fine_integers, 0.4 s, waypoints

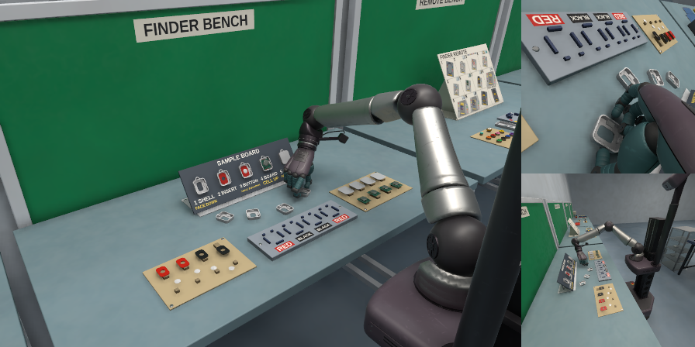R 573 -58 0, 0 0 -100, -41 91 0, 28, tips 16 17 107, 16 77 107, 6 44 74, -10 40 66, -21 39 60. Base. Camera -223 682 625, 72 -53 -46, -60 -80 -1
57344,-5760,-26,-6595,30685,-16,2768,1612,1747,10686,1631,7654,10736,585,4377,7438,-971,4033,6613,-2126,3925,5976,0,0,0

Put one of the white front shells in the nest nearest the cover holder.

57360,-5726,58,-6600,30686,-15,1935,1662,2297,10586,1631,7154,10736,585,4394,7389,-973,4035,6622,-2074,3917,5910,2,3,0
